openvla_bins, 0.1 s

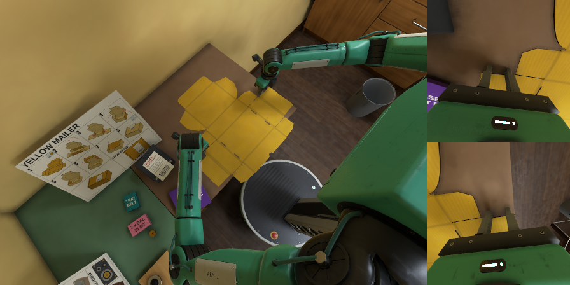R 245 -263 992, 6 29 95, 69 -70 17, 30. L -69 61 910, 5 29 96, 69 -70 17, 30. Base. Camera 1694, -6 -30 -95

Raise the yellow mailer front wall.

128 128 128 128 128 127 70 128 128 128 128 128 128 70 128 128 128
